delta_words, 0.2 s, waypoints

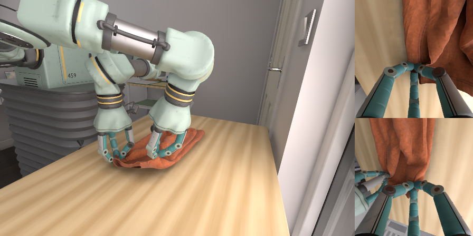R -39 223 398, -28 94 20, 49 32 -81, 3, tips 0 -9 147, 8 3 146, -10 5 146. L -158 271 447, 3 100 5, 100 -3 5, 4, tips 0 9 147, 9 -3 147, -11 -6 146. Base. Camera 1050, 1 32 95, 100 -5 0

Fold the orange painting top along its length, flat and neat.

R right 0 close 2t500502499i497500499m511494494 L right 1 up 13 away 1 tipnear 1 tipright 2 close 4t500498499i496500499m512506494 B500500500
